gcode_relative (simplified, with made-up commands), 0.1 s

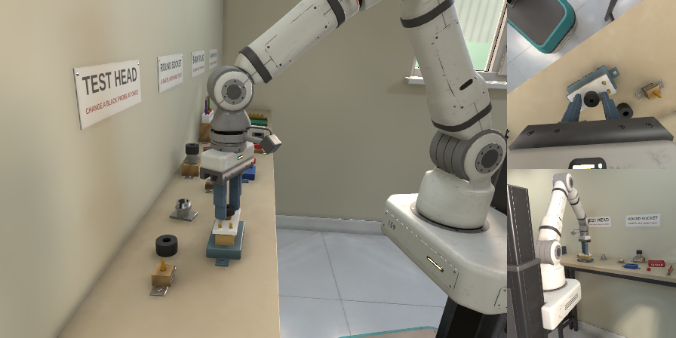R 587 31 78, -1 0 -100, 64 77 0, 38. Base. Camera 668 615 378, -20 -92 -35, -98 19 5

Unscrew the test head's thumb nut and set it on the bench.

G91 G1 X0.0 Y0.0 Z0.0 A0.0 B0.1 C-0.2 S15.5
